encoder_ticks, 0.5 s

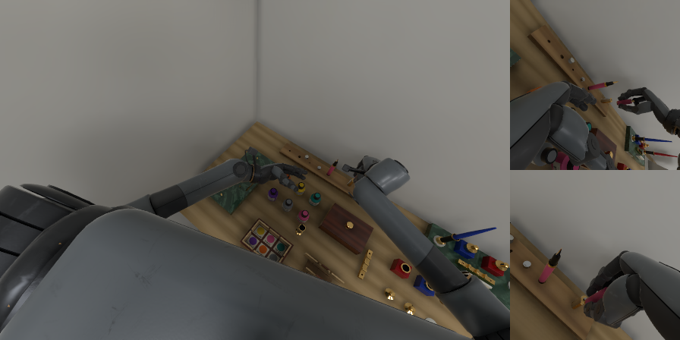R joints 13 43 -43 107 6 -66 65, 547 -209 108, 0 -1 -100, 98 -17 0, 8, tips 17 34 123, 25 58 124, 6 57 125, -13 41 58. L joints -1 34 -36 109 84 -33 56, 441 -13 143, -18 -98 0, -81 14 57, 96, tips 17 13 122, 29 -106 123, 6 -107 124, -13 -40 67. Torso joints 792. Base. Head 20 60. Camera 112 23 730, 47 17 -87, 34 -94 0
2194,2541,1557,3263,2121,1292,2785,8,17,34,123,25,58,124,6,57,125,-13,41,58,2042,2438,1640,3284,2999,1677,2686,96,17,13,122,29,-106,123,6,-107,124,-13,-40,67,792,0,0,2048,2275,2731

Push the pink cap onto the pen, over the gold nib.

2362,2623,1510,3292,2456,1420,2398,0,18,46,120,24,53,122,6,50,122,-13,43,56,2042,2439,1640,3286,2998,1676,2688,96,17,13,122,29,-106,123,6,-107,124,-13,-40,67,791,0,0,2048,2274,2730
